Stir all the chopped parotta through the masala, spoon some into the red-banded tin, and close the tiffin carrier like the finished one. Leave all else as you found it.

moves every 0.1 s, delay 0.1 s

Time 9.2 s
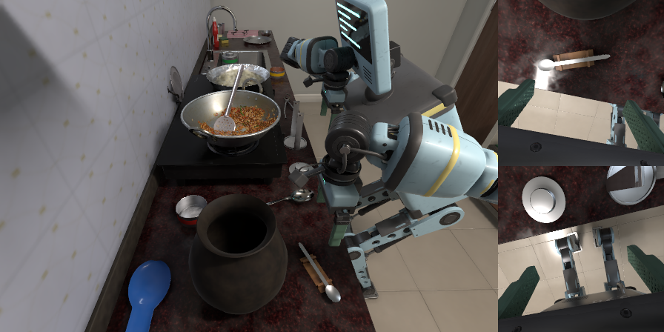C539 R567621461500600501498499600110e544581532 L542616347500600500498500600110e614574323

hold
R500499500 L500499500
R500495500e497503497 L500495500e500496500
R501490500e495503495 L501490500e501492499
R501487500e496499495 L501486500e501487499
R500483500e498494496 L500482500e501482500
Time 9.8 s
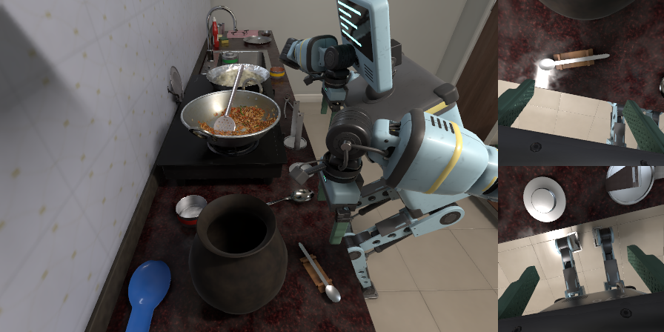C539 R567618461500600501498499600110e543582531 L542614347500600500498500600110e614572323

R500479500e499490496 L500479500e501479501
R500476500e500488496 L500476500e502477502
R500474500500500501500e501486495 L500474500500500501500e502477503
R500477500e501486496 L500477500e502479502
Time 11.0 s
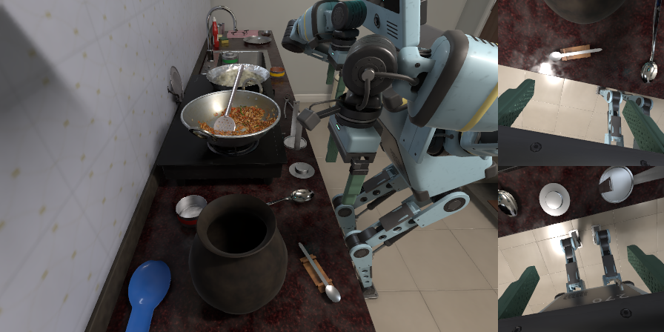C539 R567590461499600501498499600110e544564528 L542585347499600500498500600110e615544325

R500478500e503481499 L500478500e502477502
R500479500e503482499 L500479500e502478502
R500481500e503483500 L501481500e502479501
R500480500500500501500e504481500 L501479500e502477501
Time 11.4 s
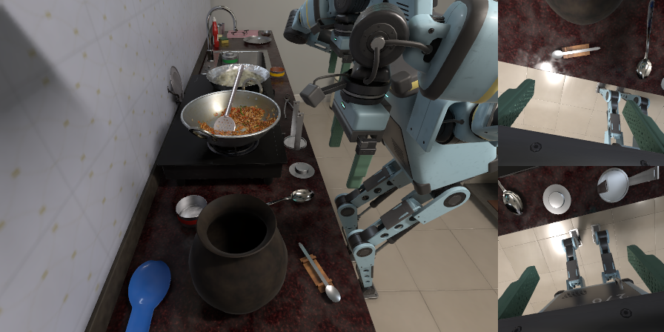C539 R567580461499600501498499600110e545556527 L542575347499600500498500600110e616534326

R500477500e505480500 L500477500500500501500e502475502
R501477500e505480500 L500477500e503475502
R501480500e506481501 L501479500e502476502
R500480500e507480502 L501479499e502475503
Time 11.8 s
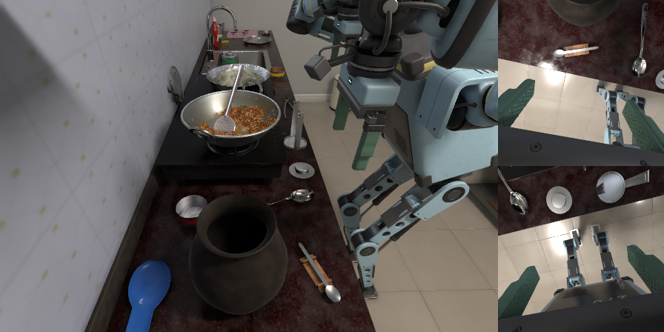C539 R567570461498600501498499600110e547547527 L542565347498600500498500600110e617523327

R500481500e507481502 L500481500e502475503
R500480500e508481502 L500481500e502475503
R500480500e510481502 L500480500e502475504
R500482500e511482502 L500481500e502475504
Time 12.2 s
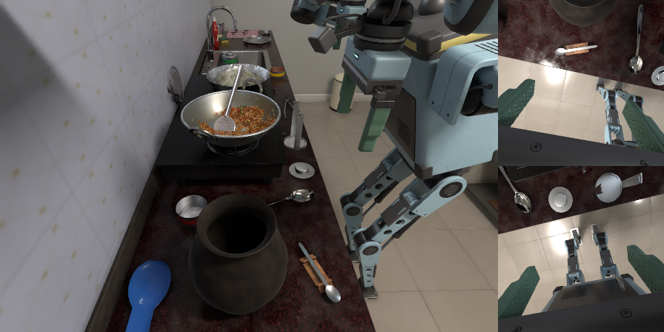C539 R568561461498600501498499600110e550539528 L542556347498600500498500600110e618512328

R499484500e512484503 L500484500e501476505
R499487500e513487504 L499488500500500499500e500478505
R499494500500500499500e510494503 L499495500e498485504
R498498500e505499501 L498499499
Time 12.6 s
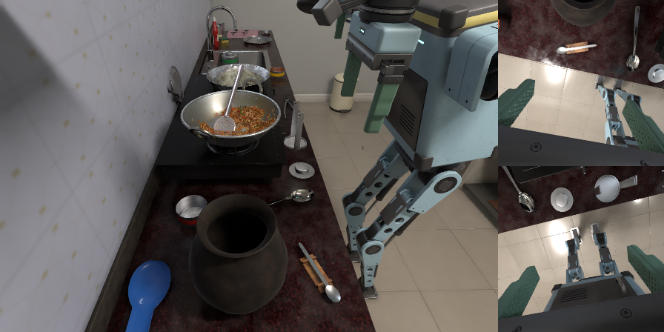C539 R568554461498600501498499600110e555531529 L542549347499600500498500600110e618501330

R497502500500500499500e499504500 L498503499500500499500
Re499502499
L500497500
hold
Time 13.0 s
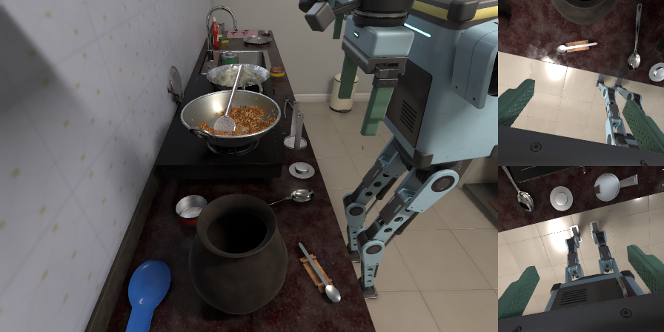C539 R566555461500600501498499600110e556532530 L541550347501600500498500600110e617500331

hold
hold
B500498501
B499494502
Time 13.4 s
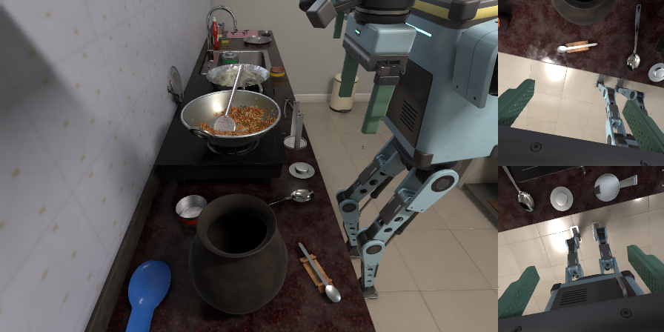C539 R567554461500600501498499600110e557532529 L541550347500600500498500600110e617500331

B499491503
B498489504
B498486505
B498483506
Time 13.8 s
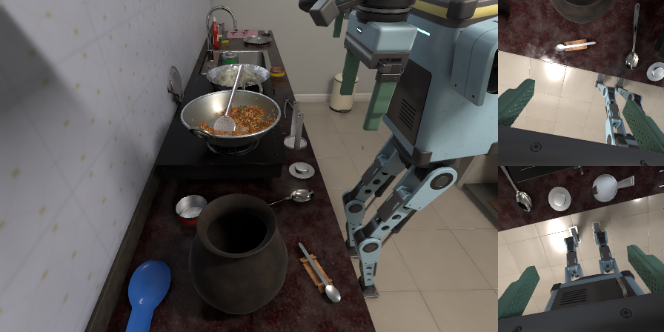C539 R567554464500600501497499600110e556532532 L543550350500600500498500600110e619500335

B497480507
B497478508
B497475509
B496473510
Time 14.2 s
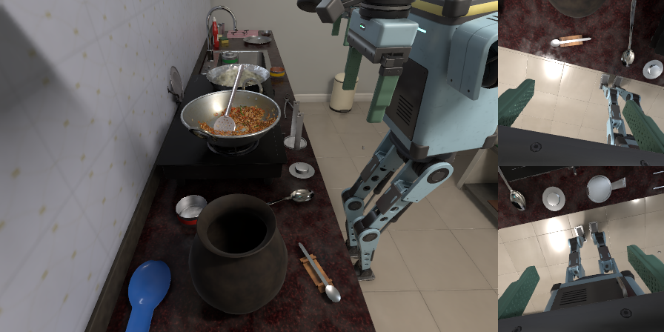C539 R568554471500600501495499600110e556532539 L546550356500600500495500600110e622500343

B496471511
B496469512
B495468512
B495466512
